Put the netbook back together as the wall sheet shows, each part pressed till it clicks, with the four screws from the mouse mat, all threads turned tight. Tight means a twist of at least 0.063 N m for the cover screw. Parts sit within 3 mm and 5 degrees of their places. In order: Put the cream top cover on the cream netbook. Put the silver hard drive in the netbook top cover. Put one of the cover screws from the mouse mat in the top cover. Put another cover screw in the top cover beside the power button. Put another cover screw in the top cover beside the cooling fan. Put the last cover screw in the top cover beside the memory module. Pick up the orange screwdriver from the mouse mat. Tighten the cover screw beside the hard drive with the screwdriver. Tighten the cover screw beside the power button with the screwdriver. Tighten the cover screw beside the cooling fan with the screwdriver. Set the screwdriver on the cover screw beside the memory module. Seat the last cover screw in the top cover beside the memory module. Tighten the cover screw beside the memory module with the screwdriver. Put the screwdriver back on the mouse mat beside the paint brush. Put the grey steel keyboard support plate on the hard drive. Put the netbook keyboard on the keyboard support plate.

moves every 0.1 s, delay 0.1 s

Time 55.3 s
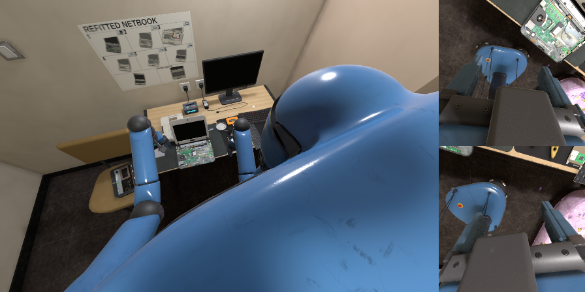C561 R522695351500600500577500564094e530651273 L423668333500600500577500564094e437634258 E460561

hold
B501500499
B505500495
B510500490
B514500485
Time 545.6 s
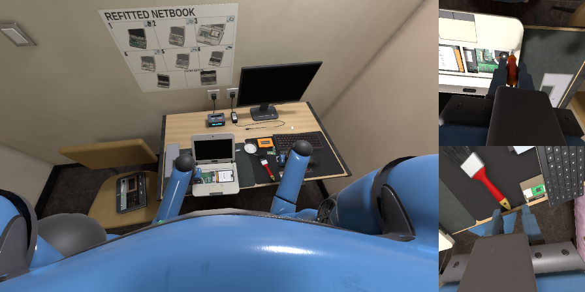C560 R581691320499600500599501489033e550651249 L464691305500600500400500506020e439651231 E495560

hold
hold
L499500500
L499495499
L500495500
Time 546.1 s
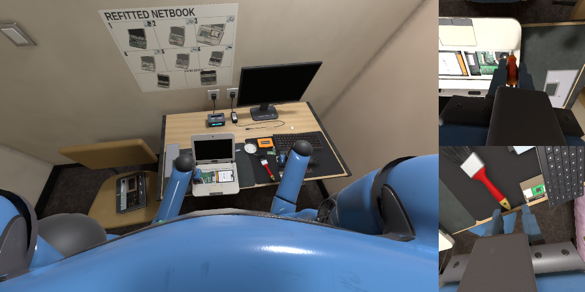C560 R581691320499600499599501489033e550651249 L464691305500600500401500511020e439651231 E495560

L500497500
hold
hold
L501499500500490500500
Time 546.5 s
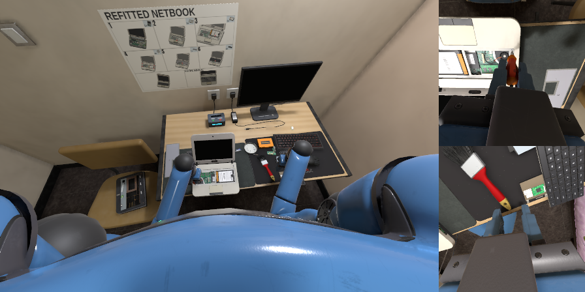C560 R581691320499600499599501489033e550651249 L463689305500600500401500511020e439651231 E495560

L500498500500479500500
L500496501500469500500
L500496502500462500500
L500498504500459500500
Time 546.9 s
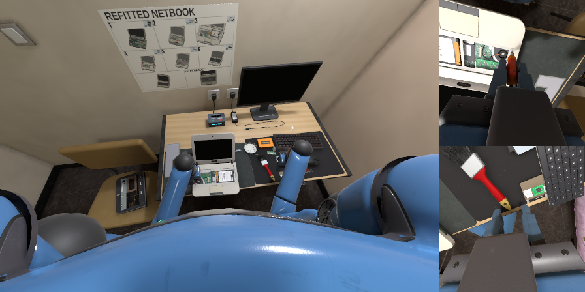C560 R581691320499600499599501489033e550651249 L464688305500600500402500482020e439651231 E495560

L499499506500458500500
L499499507500458501500
L499500507500458501500
L499500508500457500500
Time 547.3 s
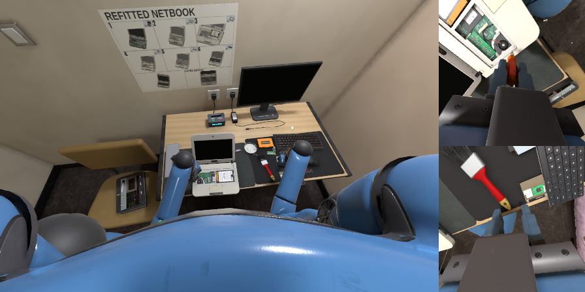C560 R581691320499600499599501489033e550651249 L463688307500600500432500427020e440651234 E495560

L499500508500457500500
L499500508500458500500
L499500508501458500500
L499500508501458500500
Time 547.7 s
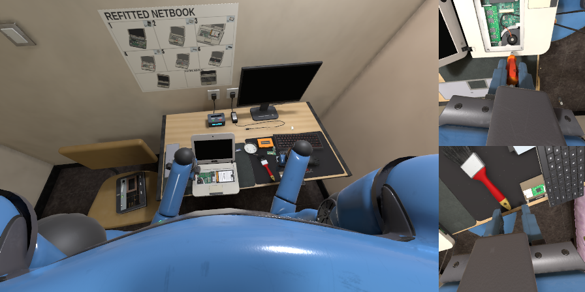C560 R581691320499600499599501489033e550651249 L463688311500600500490500400020e441651237 E495560

L499499508500458500500
L500499508500458500500
L500500508500458500500
L499500508500457500500
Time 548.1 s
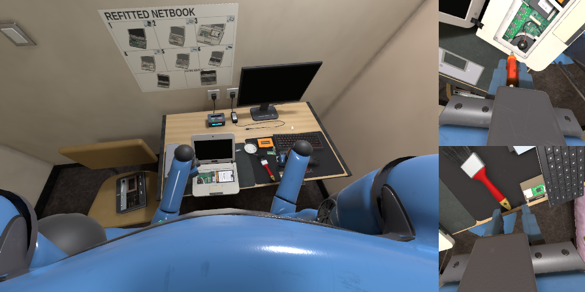C560 R581691320499600499599501489033e550651249 L463688314500600500552500415020e442651240 E495560

L499500508500457500500
L499499508500458500500
L499499508500458500500
L499500508500458500500
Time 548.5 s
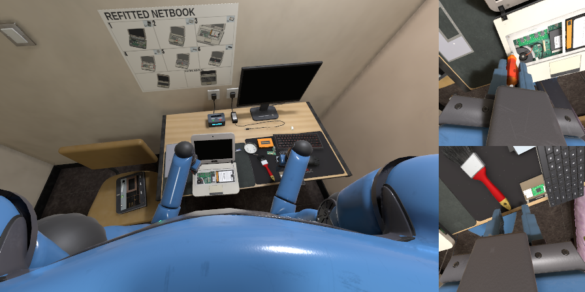C560 R581691320499600499599501489033e550651249 L462688318500600500593500464020e443651244 E495560

L499500508501458500500
L499500508501457500500
L499500507500457500500
L499499507500458500500
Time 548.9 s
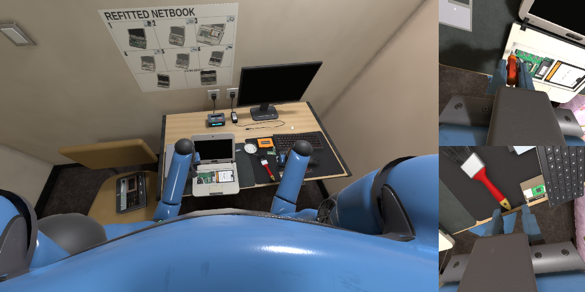C560 R581691320499600499599501489033e550651249 L462688322500600500596500528020e444651247 E495560

L500499507500458500500
L500500505500458500500
L500501503500458500500
L500502501501458500500
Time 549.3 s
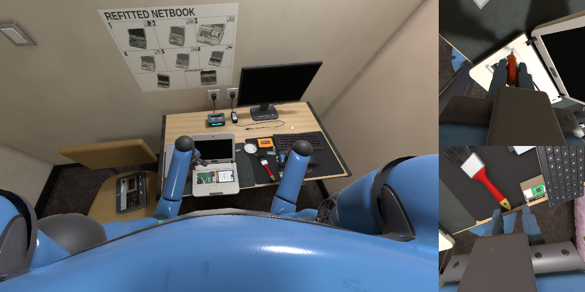C560 R581691320499600499599501489033e550651249 L462688324500600500559500581020e444650249 E495560

L500502500501459500500
L500501500500467500500
L500500500500478500500
L500500500500489500500
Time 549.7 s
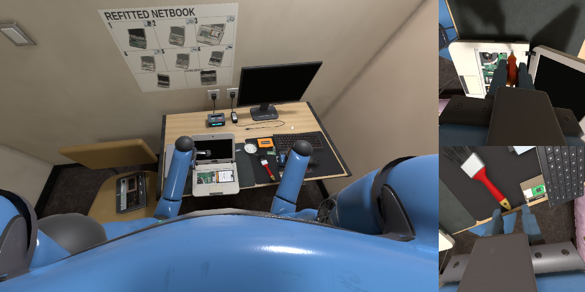C560 R581691320499600499599501489033e550651249 L462689325500600500505500600020e444650250 E495560

hold
L500500500500499500500
hold
hold
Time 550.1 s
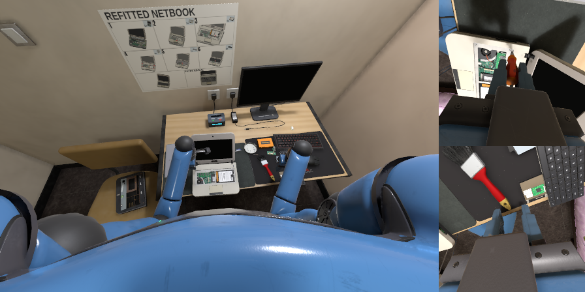C560 R581691320499600499599501489033e550651249 L462689325500600500494500600020e444650249 E495560

L501499499499510501500
L502499499498521502500
L503500499496530503500
L504500499495537504500
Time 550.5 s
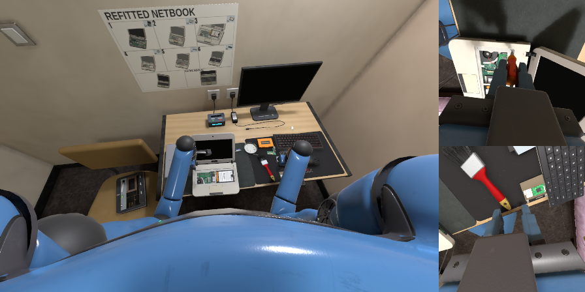C560 R581691320499600499599501489033e550651249 L462689325498600499510501600020e444650250 E495560

L505500500495540504500
L504500500496540504500
L504500500496540504500
L504501500495541504500
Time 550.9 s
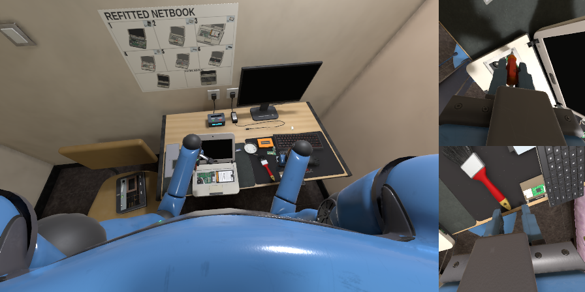C560 R581691320499600499599501489033e550651249 L464689324490599495563510577020e446650253 E495560

L504501500495541504500
L504501500495539503500
L503501500496531503500
L502500500498521502500
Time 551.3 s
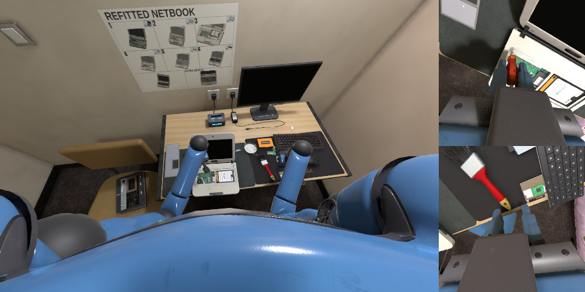C560 R581691320499600499599501489033e550651249 L466689325481598497595519525020e448650254 E495560

L501500500499511501500
hold
hold
L500501499
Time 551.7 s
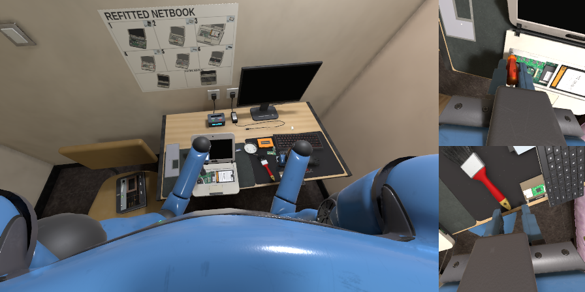C560 R581691320499600499599501489033e550651249 L466690325479598499598521505020e448650254 E495560

L500502499
L499503499
hold
L500501500
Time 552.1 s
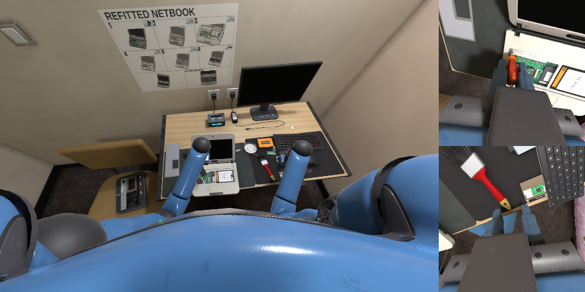C560 R581691320499600499599501489033e550651249 L466691324479598499598521506020e448650253 E495560

L500501500
L500501500
L500501500
hold
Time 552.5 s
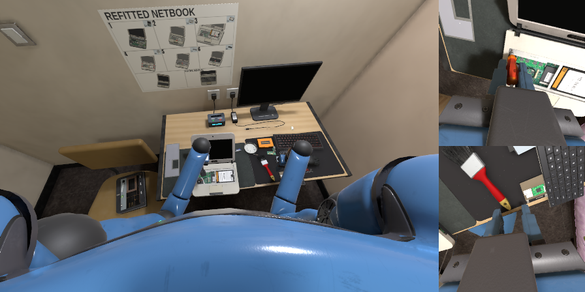C560 R581691320499600499599501489033e550651249 L466691324479598499598521506020e448650253 E495560

hold
hold
L499501501
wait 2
L499502500
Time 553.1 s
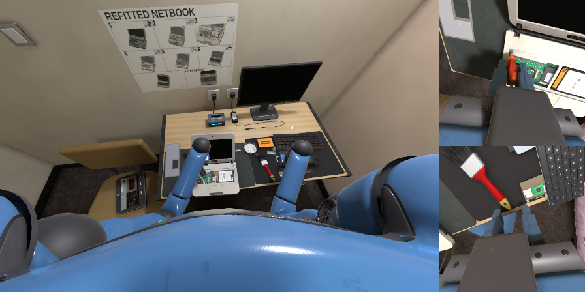C560 R581691320499600499599501489033e550651249 L466691325479598499598521506020e447650254 E495560

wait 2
L499503500500500499500
L498504500500500498500
L496505499500500495500
L494505499501500492500
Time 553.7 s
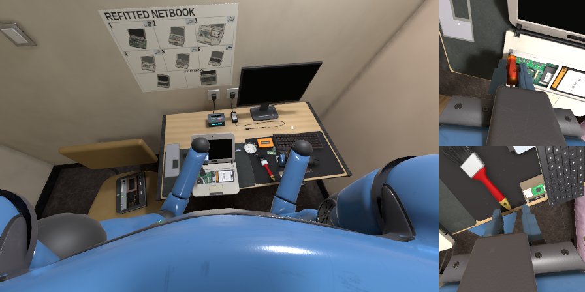C560 R581691320499600500599501489033e550651249 L466691325481598499598519506020e447650253 E495560

L492505499501500491500
L492505499500500491500
L493505499500500492500
L494505499500500494500
